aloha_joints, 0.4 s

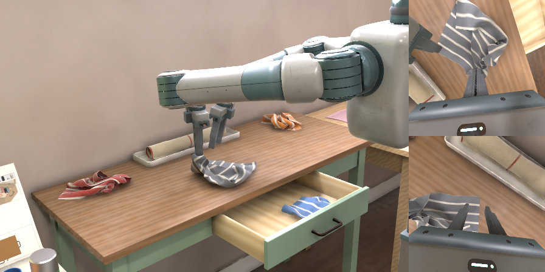R joints 83 4 -103 61 81 -62 37, 761 42 945, 22 10 -97, 40 -91 0, 49. L joints 81 30 -95 82 84 -80 -58, 683 185 966, 0 0 -100, -94 35 0, 2. Torso joints 838. Base. Camera -589 1182 1622, 73 -59 -34, -64 -77 -4
[1.421, 0.528, -1.660, 1.433, 1.462, -1.391, -1.006, 0.02, 1.441, 0.078, -1.802, 1.067, 1.415, -1.090, 0.647, 0.38, 0.838, 0.000, 0.000, 0.000]

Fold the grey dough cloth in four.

[1.419, 0.527, -1.660, 1.432, 1.461, -1.389, -1.007, 0.02, 1.393, -0.016, -1.787, 0.906, 1.422, -1.047, 0.511, 0.38, 0.839, 0.000, 0.000, 0.000]
